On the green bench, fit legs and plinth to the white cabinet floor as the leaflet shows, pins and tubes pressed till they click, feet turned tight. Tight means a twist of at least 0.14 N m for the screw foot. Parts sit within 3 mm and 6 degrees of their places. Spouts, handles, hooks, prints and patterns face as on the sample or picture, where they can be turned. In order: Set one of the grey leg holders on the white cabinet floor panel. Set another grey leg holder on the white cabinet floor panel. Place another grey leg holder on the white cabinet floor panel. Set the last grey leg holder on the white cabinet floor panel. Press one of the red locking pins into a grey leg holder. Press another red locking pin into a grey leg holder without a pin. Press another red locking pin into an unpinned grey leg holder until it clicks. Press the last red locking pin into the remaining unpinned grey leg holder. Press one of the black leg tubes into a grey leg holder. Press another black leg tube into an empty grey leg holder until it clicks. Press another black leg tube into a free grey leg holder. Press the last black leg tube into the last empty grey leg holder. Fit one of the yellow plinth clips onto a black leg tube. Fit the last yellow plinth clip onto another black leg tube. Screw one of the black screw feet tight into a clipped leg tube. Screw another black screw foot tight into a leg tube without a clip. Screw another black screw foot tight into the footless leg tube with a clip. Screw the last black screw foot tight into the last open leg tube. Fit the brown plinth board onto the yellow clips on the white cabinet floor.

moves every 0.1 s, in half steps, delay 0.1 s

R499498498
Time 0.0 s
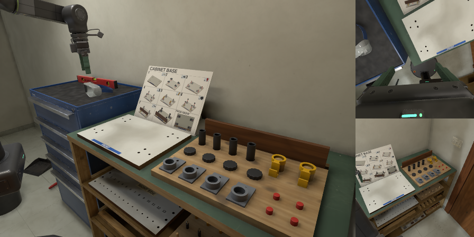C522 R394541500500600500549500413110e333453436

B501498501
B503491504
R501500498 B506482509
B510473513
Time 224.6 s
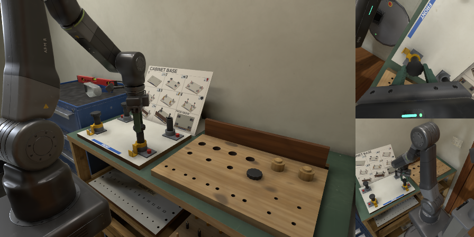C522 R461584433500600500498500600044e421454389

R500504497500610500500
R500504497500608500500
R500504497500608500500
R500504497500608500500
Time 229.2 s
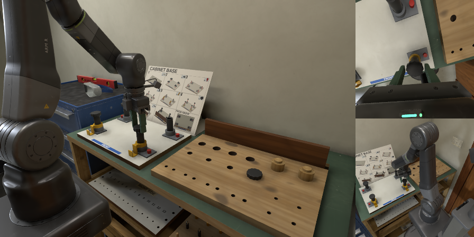C522 R461585433500600500561500421052e421454390

R500500497500394500500
R498500499500392500500
R500500500500392500500
R500500500500392500500
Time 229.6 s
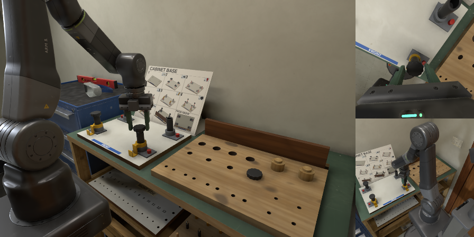C522 R461585433500600500600500501052e421454390

R501498498500394500500
R500498497501394498500
R498500499501392498500
R498500499500392500500
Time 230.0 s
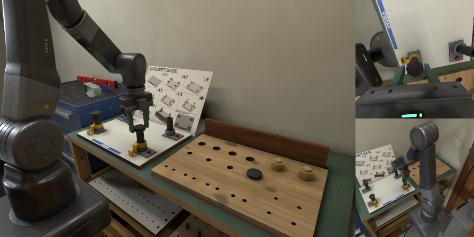C522 R461585433500600500568500573052e421454390

R500500500500394500500
R500500500500394500500
R500498500500392500500
R500498500500392500500
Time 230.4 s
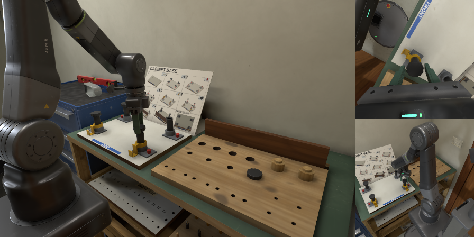C522 R461585433500600500493500600052e421454390

R500500497500392500500
R500500497500418500500
R498500499500462500500
hold
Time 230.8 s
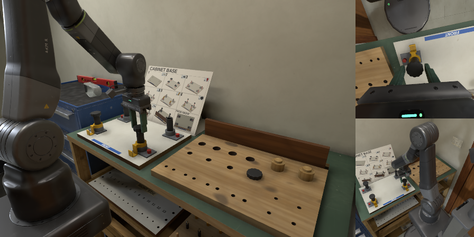C522 R461585433500600500427500568052e421454390

hold
R501498498500500500489
hold
hold
R498500499
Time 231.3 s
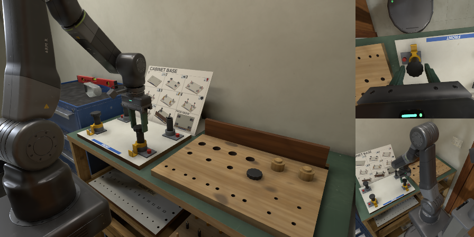C522 R461585433500600499424500565052e421454390

hold
hold
R498500499500524500500
R498500499500568500500
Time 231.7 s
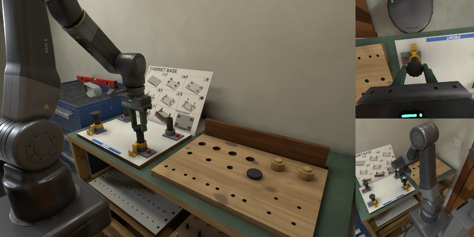C522 R461585433500600499426500567044e421454390

R500500500500598500500
R500500500500606500500
R498500499500608500500
R500500497501608498500
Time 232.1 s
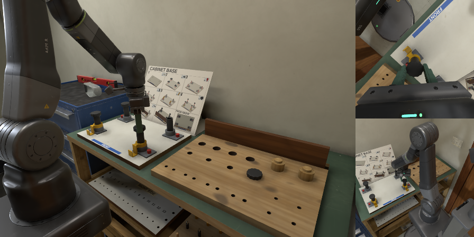C522 R461585433500600500488500599044e421454390

R500500497501606498500
R500500497500606500500
R500500497500608500500
R500500497500608500500
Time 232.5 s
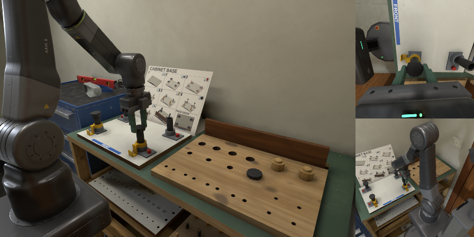C522 R461585433500600500564500576044e421454390

R500500497500608500500
R500500497500608500500
R500500497500606500500
R500500497499606502500
